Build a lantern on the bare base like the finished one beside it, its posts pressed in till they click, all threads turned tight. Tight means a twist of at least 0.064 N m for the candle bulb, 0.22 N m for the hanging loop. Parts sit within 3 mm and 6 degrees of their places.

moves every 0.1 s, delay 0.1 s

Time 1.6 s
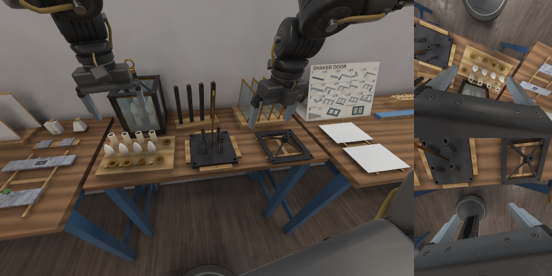C544 R546573344500600500596500528110e600493315 L439565344500600500404500472110e411493287 E483544

hold
R500498500 L500498500
R500495500e500495500 L500495500e500495500
R500490500e500489500 L500490500e500489500
R500485499e500484501 L500485499e499484500
R500480499e500481500 L500480499e500481500
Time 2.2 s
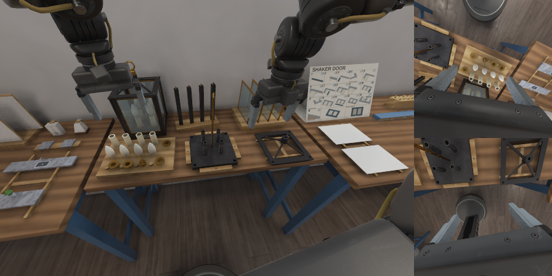C544 R546573344500600500596500528110e600493315 L439565344500600500404500472110e411493287 E483544

R500475500e500478499 L500475500e501478499
R500473500e499476498 L500474500e503477499
R500475499e499477498 L500475500e502477499
R500478499e500478500 L500478500e501478500
R500479500e500478501 L500478500e499478500
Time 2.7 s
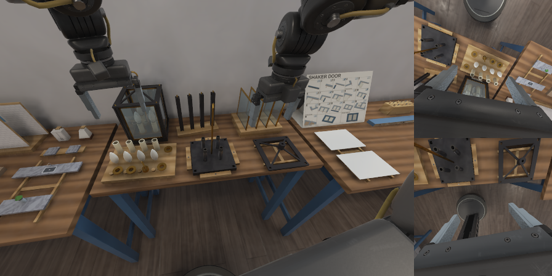C544 R546571344500600500596500528110e600492314 L439563344500600500404500472110e412492287 E483544

R500479500e500478501 L500478500e499478500
R500478500e500478500 L500478500e499478500
R500477500e500477500 L500478499e500478500
R500477500e499477500 L500477499e500478500
R500479500e500479500 L500479500e500479500
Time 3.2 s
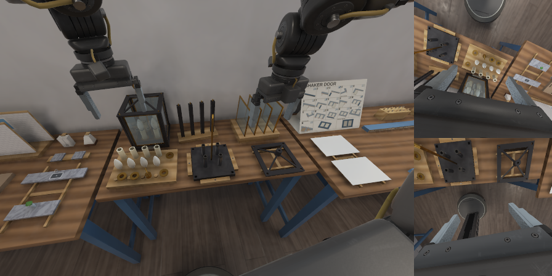C544 R546572344500600500596500528110e600492314 L439564344500600500404500472110e412492287 E483544

R499478500e500479500 L499479500e500479500
R499480500e500480500 L499480500e500479500
R500479500e500479500 L500479500e500479500
R500479499e500479500 L500478500e500479500
R500478499e500479500 L500478499e500479500
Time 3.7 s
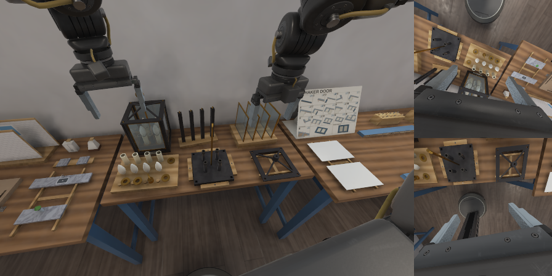C544 R546572344500600500596500528110e600492314 L439563344500600500404500472110e412492286 E483544

R500479500e500479500 L500480499e500479500
R500480500e500480501 L500480500e499479500
R500479500e500479500 L500479500e500479500
R500480500e500480500 L500480500e500480500
R500480500e500480500 L500480500e500480500
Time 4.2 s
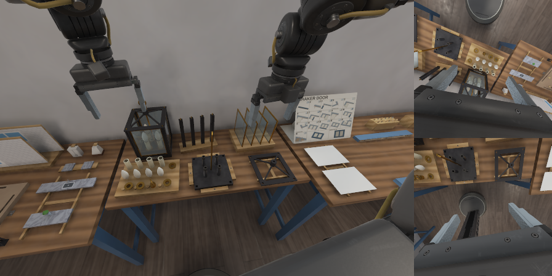C544 R546572344500600500596500528110e600492314 L439564344500600500404500472110e412492286 E483544

R500481500e500480501 L500480500e499480501
R500483500e501480502 L500483500e498480501
R500488499e501485503 L500488500e497484502
R500493499e501491501 L500493500e498491501
R500497500
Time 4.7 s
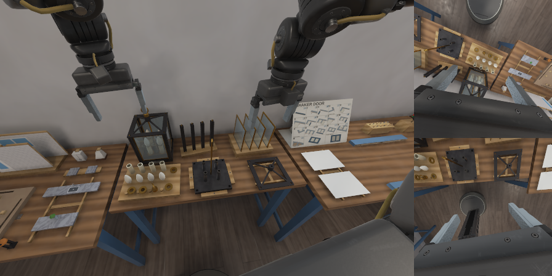C544 R546574344500600500596500528110e600494315 L439566344500600500404500472110e411493287 E483544

hold
hold
hold
hold
B500500493
B500500479
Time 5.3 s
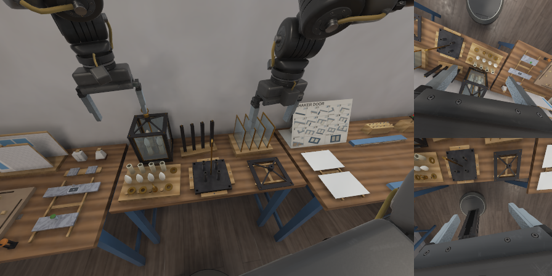C544 R546574344500600500596500528110e600493315 L439565344500600500404500472110e411493287 E483544

B500500462
R503500500 B500500448
L505499500 B500500438
R504500499 B500500432
L502499500 B500500430
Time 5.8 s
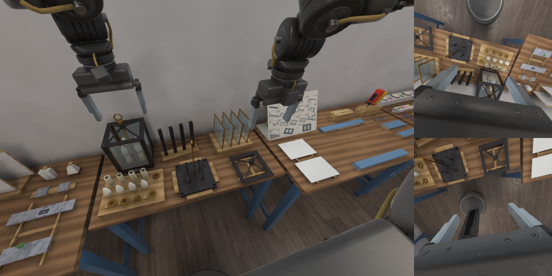C544 R546574344500600500596500528110e598493317 L439566344500600500404500472110e410493284 E483544

R500499499 B500500431
B500500436
B500500445
B500500458
R498500500 B500500472
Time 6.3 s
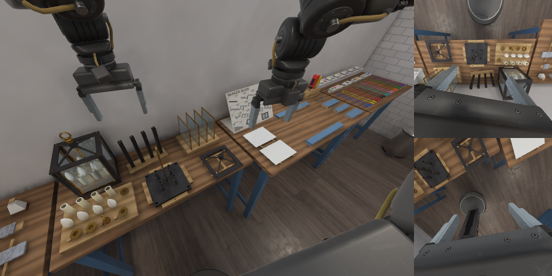C544 R546574344500600500596500528110e600493314 L439565344500600500404500472110e411493287 E483544

L498500499 B501500488
R496499500 L496500498 B507500497
B520500497
B535500493
B547500490
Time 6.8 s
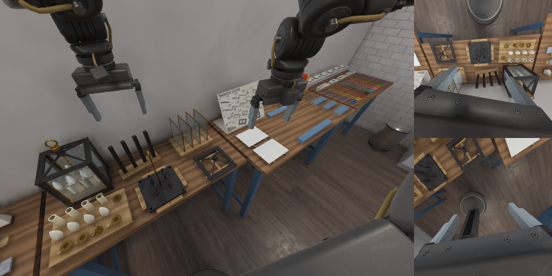C543 R546573345500600501596500528110e600493318 L439565344500600501404500472110e411493290 E483544

B552499489
B554499488
B549499490
B541500493
B528500495
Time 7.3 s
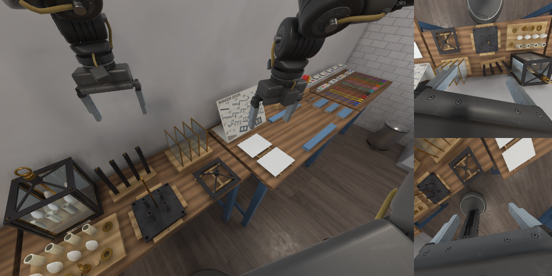C544 R546574344500600499596500528110e600493313 L439566343500600499404500472110e411493285 E483544

B512500497
hold
hold
hold
hold
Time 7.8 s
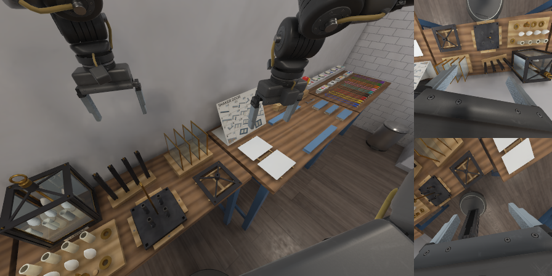C544 R546573344500600500596500528110e600493316 L439565344500600500404500472110e411493288 E483544

hold
hold
hold
hold
R501499497
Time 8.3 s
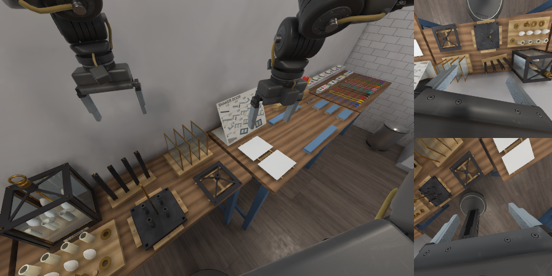C544 R546573344500600500596500528110e601493314 L439565344500600500404500472110e411493287 E483544

hold
E507502
E530508
E561516
E589524
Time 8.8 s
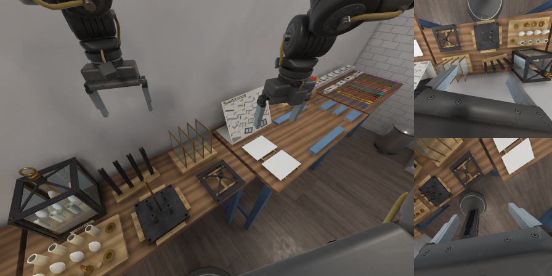C545 R553573341500600500598500522110e605493308 L446565347500600500402500478110e415493292 E487545

E601527
E592525
E563517
hold
hold
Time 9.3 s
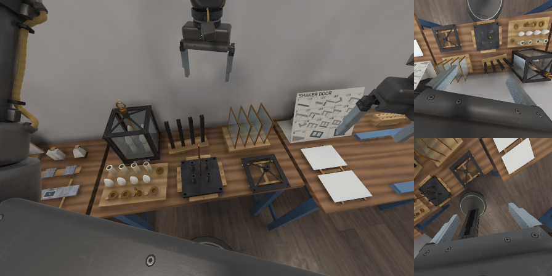C552 R596571307500600500597500476110e628491254 L503563360500600500403500524110e450491325 E513552

hold
hold
hold
hold
L492513499501502500460e487500502
L482529497501505500460e474505508
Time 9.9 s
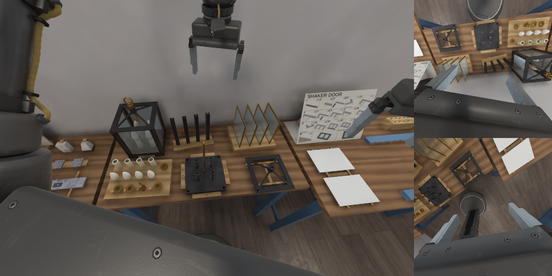C552 R597571306500600500597500475110e628491252 L505563360500600500403500526110e450490326 E514552

L472544496501509499460e463515516
L466552496502512499460e458526522
L464557495503514498468e457530522
L465558495503515498500
L466558494503517498500
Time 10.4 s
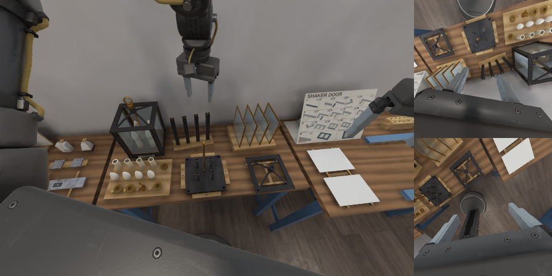C552 R597571306500600500597500475110e629491252 L490588358502600504410500544054e430503336 E514552

L467557493504518498500
L466557493504519497500e463534510
L466556494503520497500e464535507
L465557494503520497500e462542506
L465558494503520497500e455553503
